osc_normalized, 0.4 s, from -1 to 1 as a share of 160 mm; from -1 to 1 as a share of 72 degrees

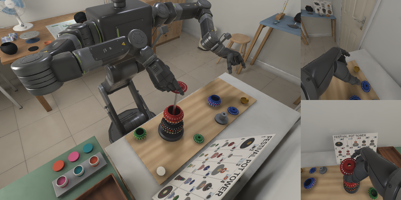R 441 -25 1109, 21 58 -79, 94 -35 0, 44, tips 15 7 124, 15 88 125, 6 45 64, -10 42 58, -22 41 52. L 458 438 996, 73 -13 -67, -18 -98 0, 64, tips 15 7 124, 15 -100 125, 6 -44 74, -10 -40 66, -21 -39 60. Base. Camera 741 -383 1515, -55 41 -73, 61 79 -1

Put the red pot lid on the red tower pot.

[-0.004, 0.001, -0.035, 0.000, 0.000, 0.000, 0.40, 0.000, 0.000, 0.000, 0.000, 0.000, 0.000, 0.000, 0.000, 0.000, 0.000, 0.000, 0.000, 0.000, 0.000, 0.000, 0.000, 0.000, 0.000, 0.000, 0.000, 0.000, -0.33, 0.000, 0.000, 0.000, 0.000, 0.000, 0.000, 0.000, 0.000, 0.000, 0.000, 0.000, 0.000, 0.000, 0.000, 0.000, 0.000, 0.000, 0.000]
